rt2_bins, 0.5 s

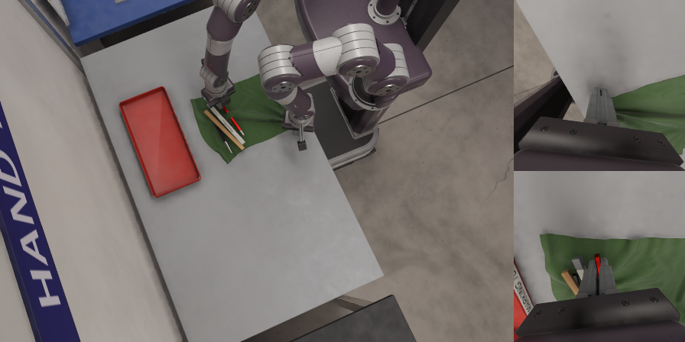R 431 -35 18, 0 0 -100, -97 -22 0, 8. L 238 147 21, -1 0 -100, 87 -49 -1, 2. Base. Camera 514 528 1462, -7 -21 -98, -93 38 -1

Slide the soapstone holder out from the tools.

0 128 126 128 128 128 128 255 128 128 128 128 128 128 254 128 128 128
